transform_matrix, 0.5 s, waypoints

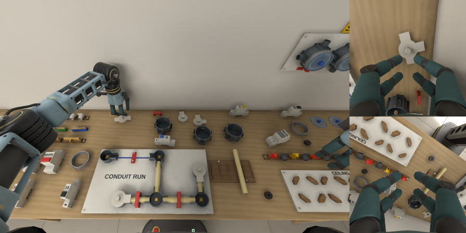R 299 -443 1071, 0 1 -100, -48 87 1, 22, tips 18 -19 131, 19 19 131, -19 19 131, -19 -19 131. L 595 251 919, 0 0 -100, 100 -8 0, 19, tips 19 18 130, 19 -17 130, -19 -17 130, -19 18 130. Base. Head 0 52. Camera 128 -1 1477, 61 0 -79, 0 -100 0
right matrix: -0.875 -0.484 0.001 0.299 -0.484 0.875 0.007 -0.443 -0.005 0.006 -1.000 1.071; gripper: 0.022; thumb: 0.018 -0.019 0.131; index: 0.019 0.019 0.131; middle: -0.019 0.019 0.131; ring: -0.019 -0.019 0.131
left matrix: 0.078 0.997 -0.002 0.595 0.997 -0.078 0.004 0.251 0.004 -0.002 -1.000 0.919; gripper: 0.019; thumb: 0.019 0.018 0.130; index: 0.019 -0.017 0.130; middle: -0.019 -0.017 0.130; ring: -0.019 0.018 0.130
base: 0.000 0.000 0.000
head: -0.001 0.909

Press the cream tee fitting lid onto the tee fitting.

right matrix: -0.875 -0.484 0.001 0.299 -0.484 0.875 0.007 -0.443 -0.004 0.006 -1.000 1.071; gripper: 0.021
left matrix: 0.079 0.997 0.000 0.595 0.997 -0.079 0.004 0.251 0.004 0.000 -1.000 0.872; gripper: 0.022; thumb: 0.019 0.019 0.132; index: 0.019 -0.019 0.131; middle: -0.019 -0.019 0.131; ring: -0.019 0.019 0.131
